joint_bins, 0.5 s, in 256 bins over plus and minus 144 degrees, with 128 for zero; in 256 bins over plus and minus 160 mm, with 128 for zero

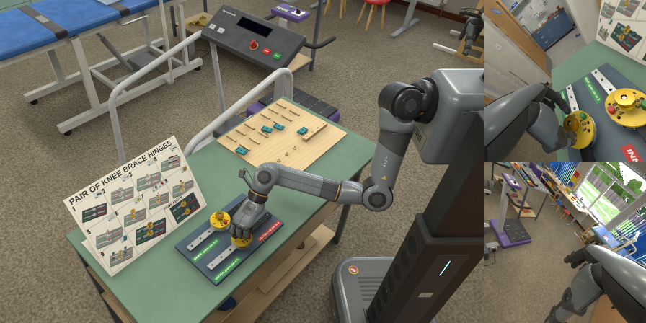R joints 86 79 -53 120 -102 99 -102, 472 -154 476, 0 -1 -100, 94 -34 0, 96, tips 17 -13 122, 29 106 123, 6 107 125, -18 107 121. L joints -25 2 68 101 -12 -83 74, -75 670 88, 1 0 -100, 82 -57 1, 19, tips 17 -22 123, 26 -71 124, 6 -44 75, -13 -40 67. Torso joints 770. Base. Camera -823 680 1142, 72 -1 -70, -1 -100 0

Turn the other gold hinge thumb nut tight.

128 128 128 128 128 128 128 255 128 128 128 128 128 128 128 128 128 128 128 128 138 136 134 117 120 113 147 51 128 128 128 128 128 128 128 128 128 128 128 128 128 128 128 128
